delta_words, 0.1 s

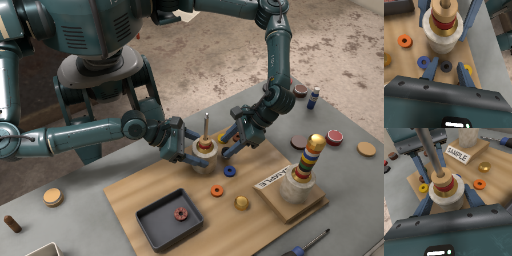R 33 715 543, 85 53 0, 1 -1 -100, 71. L 104 728 574, -56 83 -5, -9 0 100, 46. Base. Camera 784, 0 75 66, 100 0 0

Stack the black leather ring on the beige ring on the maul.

R right 0 tipaway 0 close 10 L down 11 B500500500
